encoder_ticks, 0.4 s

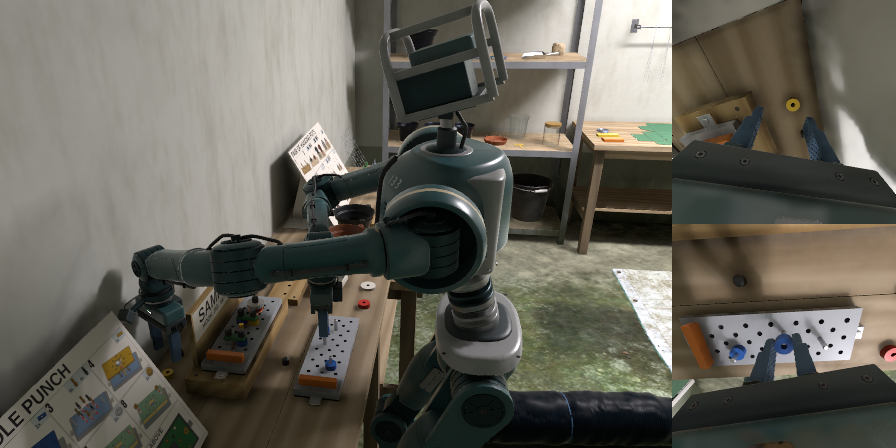R joints 70 12 -96 115 68 -90 95, 281 22 66, 0 -1 -100, 17 -99 1, 24. L joints 88 21 -110 57 -80 72 -85, 592 172 81, 0 1 -100, 86 -51 0, 57. Torso joints 417. Base. Camera 50 1035 781, 17 -90 -40, -98 -18 -2
2840,2180,959,3355,2822,1023,3126,24,3053,2283,801,2700,1132,2871,1081,57,417,0,0,2048

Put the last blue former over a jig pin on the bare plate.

2813,2181,933,3332,2786,1049,3115,1,3053,2283,801,2700,1132,2872,1081,57,417,0,0,2048
